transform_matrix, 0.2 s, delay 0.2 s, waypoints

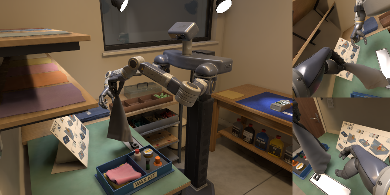R 503 -212 1052, -10 64 -76, 99 14 0, 44, tips 15 17 124, 24 76 126, 6 77 125, -10 41 66, -22 40 59. L 529 -34 1190, 19 -10 -98, -41 90 -17, 0, tips 16 -39 126, 23 -51 126, 7 -49 127, -10 -43 56, -22 -41 51. Base. Camera 955 988 1576, -49 -80 -35, -85 53 -3
right matrix: -0.108 0.990 -0.095 0.503 0.756 0.144 0.639 -0.212 0.646 -0.003 -0.763 1.052; gripper: 0.044; thumb: 0.015 0.017 0.124; index: 0.024 0.076 0.126; middle: 0.006 0.077 0.125; ring: -0.010 0.041 0.066; little: -0.022 0.040 0.059
left matrix: -0.892 -0.411 0.190 0.529 -0.433 0.896 -0.096 -0.034 -0.131 -0.168 -0.977 1.190; gripper: 0.000; thumb: 0.016 -0.039 0.126; index: 0.023 -0.051 0.126; middle: 0.007 -0.049 0.127; ring: -0.010 -0.043 0.056; little: -0.022 -0.041 0.051
base: 0.000 0.000 0.000

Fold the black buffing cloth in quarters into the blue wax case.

right matrix: -0.101 0.990 -0.100 0.504 0.754 0.142 0.641 -0.211 0.649 -0.011 -0.761 1.051; little: -0.021 0.040 0.059
left matrix: -0.951 -0.189 0.243 0.525 -0.228 0.963 -0.143 -0.031 -0.207 -0.191 -0.959 1.192; thumb: 0.017 -0.059 0.119; index: 0.021 -0.043 0.123; middle: 0.005 -0.039 0.121
base: 0.000 0.000 0.001
